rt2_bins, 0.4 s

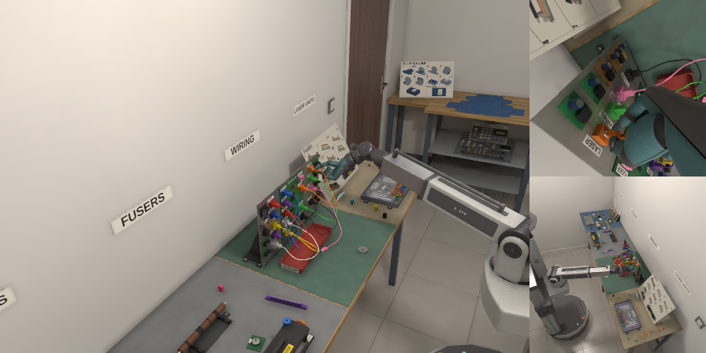R 821 -274 1119, 96 24 10, 9 7 -99, 0, tips 12 42 121, 16 62 122, 7 33 70, -8 29 64, -17 31 56. Base. Camera 398 1299 1964, 35 -81 -47, -93 -37 -6

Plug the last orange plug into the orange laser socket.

0 128 127 127 128 129 129 255 128 128 128 128 128 128 128 128 128 128 128 128 128 128 128 128 128 128
